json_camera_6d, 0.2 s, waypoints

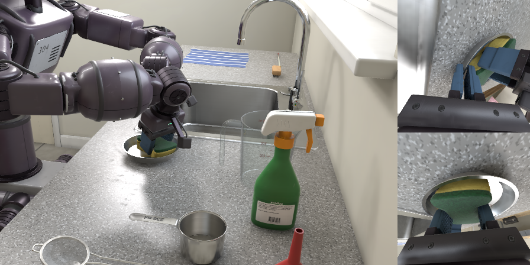R -107 27 963, -28 74 61, -71 27 -65, 44. L -119 0 1020, -2 98 -19, 5 -18 -98, 7. Camera 1362, 4 -91 -41
{"right": {"position": [-0.107, 0.027, 0.963], "rotation": [0.643, 0.619, -0.451, -0.712, 0.266, -0.650], "gripper": 0.044}, "left": {"position": [-0.119, 0.000, 1.020], "rotation": [0.999, 0.032, 0.044, 0.049, -0.185, -0.982], "gripper": 0.007}}

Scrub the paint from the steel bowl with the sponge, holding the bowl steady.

{"right": {"position": [-0.120, 0.025, 0.969], "rotation": [0.645, 0.616, -0.452, -0.712, 0.269, -0.649], "gripper": 0.042}, "left": {"position": [-0.120, 0.000, 1.020], "rotation": [0.999, 0.034, 0.037, 0.043, -0.184, -0.982], "gripper": 0.007}}
